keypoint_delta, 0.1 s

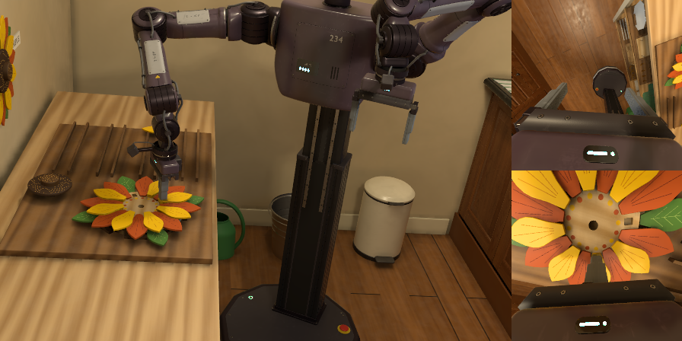R -168 911 1543, 0 100 0, -43 0 90, 0. L 333 558 1304, 0 100 0, -93 0 37, 110. Base. Camera 980, 5 46 88, 99 -10 0

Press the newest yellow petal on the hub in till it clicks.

R500512500 L501500500500500501500500501 B500500500
